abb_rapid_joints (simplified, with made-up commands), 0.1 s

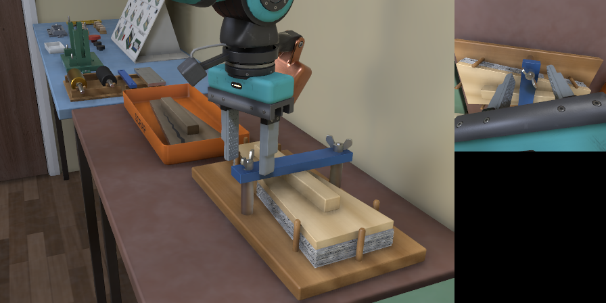R joints -19 -1 109 0 72 -9, 600 184 105, 0 0 -100, -47 89 0, 56. Camera 389 -408 389, 27 88 -40, 96 -29 0
MoveAbsJ [-18.9,-1.4,109.1,-0.2,72.1,-8.7], v10, fine, tool0;
g_MoveTo 55.5;

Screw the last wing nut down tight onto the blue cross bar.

MoveAbsJ [-19.0,-1.3,109.1,-0.2,72.2,-8.7], v10, fine, tool0;
g_MoveTo 15.5;
